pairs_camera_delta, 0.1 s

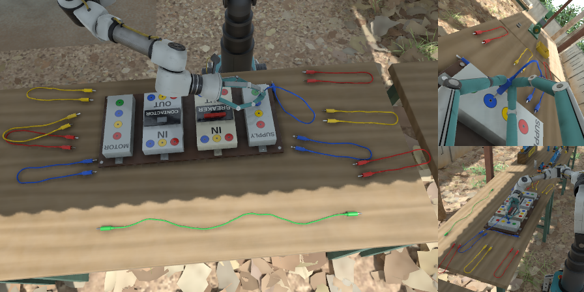R 134 -164 944, 94 7 35, 17 77 -61, 6, tips 0 -14 199, 5 5 198, -5 5 198. Base. Camera 876, -2 -44 -90

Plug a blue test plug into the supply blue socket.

position x=+0 y=+0 z=+0 rotation rx=+0.1 ry=+0.1 rz=+0.0 grip=-6 thumb thumb_x=+0 thumb_y=+10 thumb_z=-3 index index_x=-9 index_y=-8 index_z=-4 middle middle_x=+7 middle_y=-7 middle_z=-3 | base forward=+0 left=+0 turn_left=+0.0
